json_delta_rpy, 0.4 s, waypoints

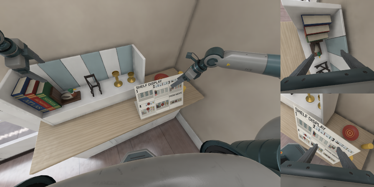R 544 -343 1050, 33 27 -91, 62 -78 -1, 81. L 645 464 1180, 40 16 -90, 89 15 43, 112. Base. Camera 128 -13 1524, 60 -10 -79, -17 -99 0

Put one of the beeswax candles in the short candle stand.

{"right": {"position": {"x": 30.2, "y": -161.4, "z": -45.6}, "rotation": {"roll": -0.2, "pitch": -0.1, "yaw": 4.0}}, "left": {"position": {"x": 0.1, "y": -0.1, "z": -0.5}, "rotation": {"roll": 0.1, "pitch": 0.0, "yaw": 0.0}}, "base": {"forward": 0.0, "left": 0.1, "turn_left": 0.0}}
